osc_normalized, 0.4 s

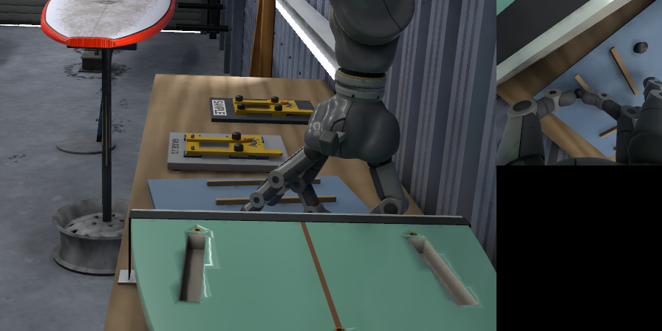R 627 91 25, -4 2 -100, -86 50 5, 8, tips 0 -18 158, 30 115 165, 0 14 160, -30 115 165. Camera 467 -882 414, 4 95 -30, 100 -3 5

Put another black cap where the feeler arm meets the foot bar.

[-0.123, 0.200, 0.174, 0.000, 0.000, 0.000, 1.00, 0.000, 0.000, 0.000, 0.000, -0.055, 0.033, 0.000, 0.000, 0.000, 0.000, -0.052, 0.031]
